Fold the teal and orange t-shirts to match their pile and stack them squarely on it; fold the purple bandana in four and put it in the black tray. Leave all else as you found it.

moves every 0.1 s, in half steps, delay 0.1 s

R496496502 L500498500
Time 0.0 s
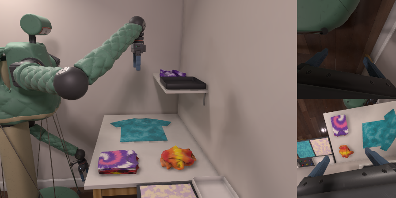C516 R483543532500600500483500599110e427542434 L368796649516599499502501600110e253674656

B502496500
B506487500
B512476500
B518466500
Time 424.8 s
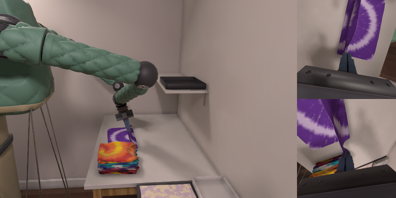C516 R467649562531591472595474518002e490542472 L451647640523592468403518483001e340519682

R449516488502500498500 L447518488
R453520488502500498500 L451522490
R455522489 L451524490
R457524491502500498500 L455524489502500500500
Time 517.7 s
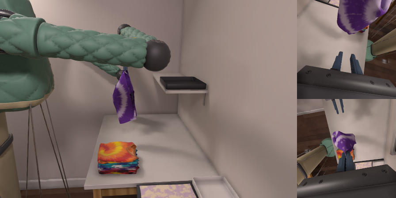C516 R464550570499600505599500517002e501518449 L456614617511574434401500484024e341515682

R498492496502490500500 L500496494496500498500
R500490494502488500500 L500496494496500498500
R500488494502484498500 L500494494494500498500
R500486494502482498500 L500494494492500499500
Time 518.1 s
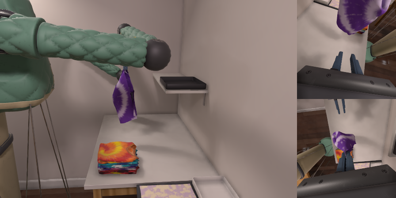C516 R464549570500600506597499525002e501517448 L456614616511572432401500484024e341515682

R500486494502480498500 L500494494492500499500
R500486494502480498500 L501494492492500499500
R500486494502480498500 L501494492492500499500
R500486494502480498500 L499494492492500499500
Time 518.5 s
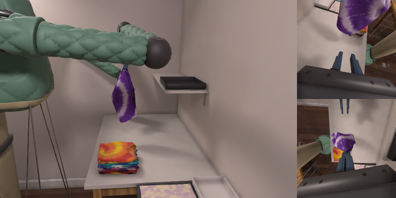C516 R465547569500600507592497539002e501515447 L457614615512567427401500484024e342516682

R500486494502480498500 L499494492492500499500
R500486494502482498500 L499494492492502499500
R502484494502480498500 L501494492492502499500
R502484494502480498500 L501494492492500499500
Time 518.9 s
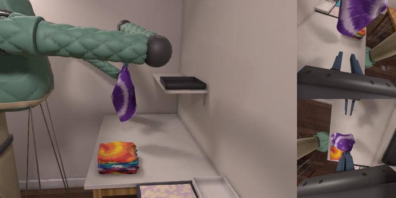C516 R465545569501600508586495552002e502513445 L457613614512562423401500485024e342517682

R500486494502480498500 L501494492492500499500
R500486494502480498500 L499494492492500499500
R500486494502480498500 L499494492492500499500
R500486494502480498500 L500494494492500499500
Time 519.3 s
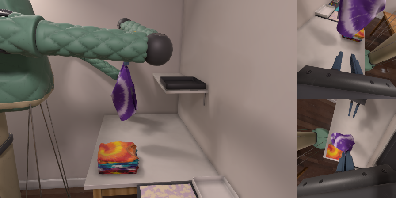C516 R466542568501600509577493564002e502512444 L458612613513558419401500484024e343518681

R500486494502480498500 L502494494492500499500
R500486494502482498500 L501492492492500499500
R500486494500482498500 L501492492492502499500
R500486494500480498500 L502494494492502499500
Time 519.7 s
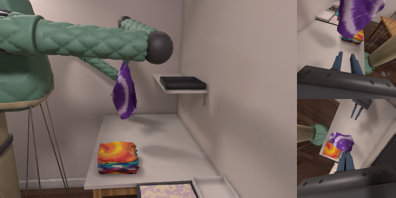C516 R466540567501599511566491574002e502510443 L459612612513552416401500485024e344519681

R500486494502480498500 L500494494492500499500
R500486494502480498500 L499494492492500499500
R500486494502480498500 L499494492492500499500
R500486494502480498500 L499494492492500499500
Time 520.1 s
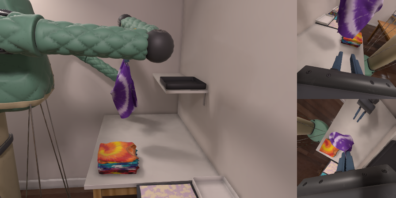C516 R467537567501599511554490583002e502509442 L459611611513547412401500485024e344521681

R500486494502480498500 L502494494492500499500
R500486494502480498500 L502494494492500499500
R500486494502482498500 L499494492492500499500
R500486494502482498500 L499492492492502499500
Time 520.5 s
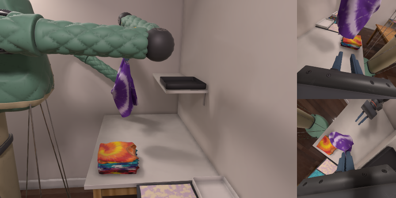C516 R467535566501599513541488590002e503508441 L460610610513541410401500485024e345522681

R500484494502480498500 L499492492492502499500
R500486494502480498500 L502494494492500499500
R500486494502480498500 L502494494492500499500
R500486494502480500500 L500494494492500499500
